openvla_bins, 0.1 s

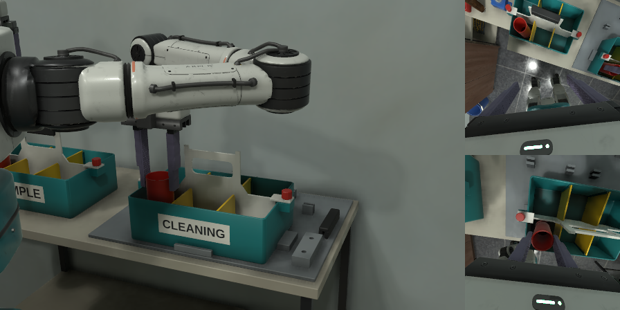R -145 53 1100, 2 94 33, 93 11 -36, 53. L -486 -126 1069, 2 94 33, 100 -4 6, 128. Base. Camera 1376, -2 -94 -33

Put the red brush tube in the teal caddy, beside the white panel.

128 130 129 128 128 128 94 128 128 128 128 128 128 255 128 128 128
